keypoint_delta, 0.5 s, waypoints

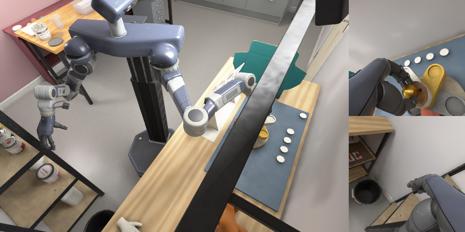R -626 820 492, 0 100 0, -22 0 -97, 96, tips 15 -12 123, 21 106 124, 4 106 125, -13 107 122, -28 104 102. L 376 811 587, 0 100 0, -99 0 17, 23, tips 17 -27 124, 23 -65 125, 6 -66 125, -10 -41 57, -21 -41 52. Base. Camera 1021, -5 80 59, 100 6 0

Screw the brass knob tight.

R500500500501500500501500500 L500500500530499516474499486t496487496i499506498m500505498r499498498l500499499 B500500500
